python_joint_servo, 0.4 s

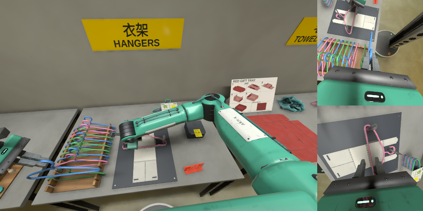R joints 77 6 -103 101 56 -83 11, 491 91 135, 30 -1 -95, 95 0 30, 30. L joints 65 105 -74 128 124 -67 -76, 344 397 307, 2 -57 -82, -100 -1 -2, 6. Torso joints 754. Base. Camera 137 -5 743, 73 -8 -68, -11 -99 0
right.servo_j([1.339, 0.104, -1.790, 1.766, 0.985, -1.441, 0.192])
right.gripper.move(0.030)
left.servo_j([1.142, 1.831, -1.299, 2.232, 2.160, -1.170, -1.328])
left.gripper.move(0.006)
torso.move(0.754)
base.move(0.000, 0.000, 0.000)

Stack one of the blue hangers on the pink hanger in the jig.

right.servo_j([1.403, -0.055, -1.831, 1.882, 0.781, -1.647, 0.436])
left.servo_j([1.177, 1.570, -1.120, 2.085, 2.188, -1.409, -1.041])
left.gripper.move(0.000)
